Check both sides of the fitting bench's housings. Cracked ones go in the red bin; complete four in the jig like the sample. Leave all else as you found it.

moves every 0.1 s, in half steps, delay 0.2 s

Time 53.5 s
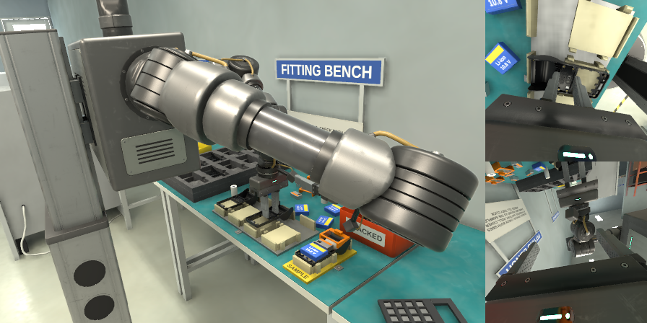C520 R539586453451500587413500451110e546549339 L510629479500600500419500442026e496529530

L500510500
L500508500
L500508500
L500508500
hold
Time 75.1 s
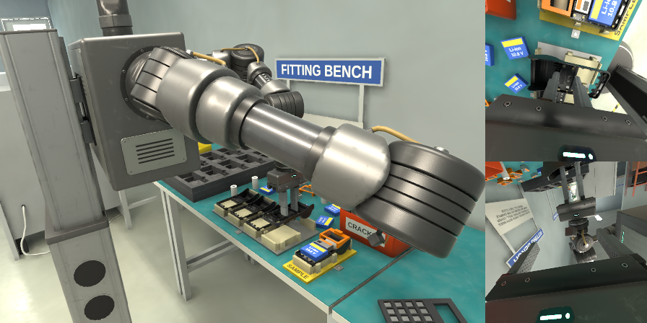C520 R547586437451500587413500451110e542545331 L522624462500600499419499442026e501525511

L498514501
hold
hold
hold
hold
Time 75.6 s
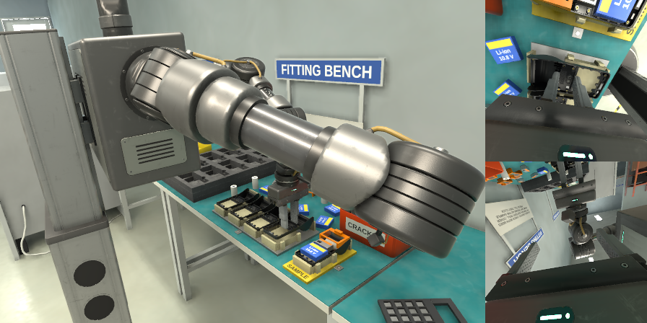C520 R547586437451500587413500451110e542545331 L522629462500600499418500442026e500530511

L500500500
L502504499
L502508499
L500508500
L498508501e498516501
L498510501e496520505
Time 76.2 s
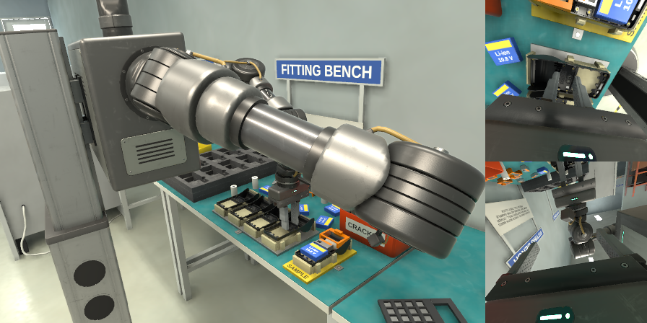C520 R547586437451500587413500451110e542545331 L523630462500600499418500442026e500531510

L500510500e497522502
L500510500e497516499
L500510500e500512496
hold
L500500500
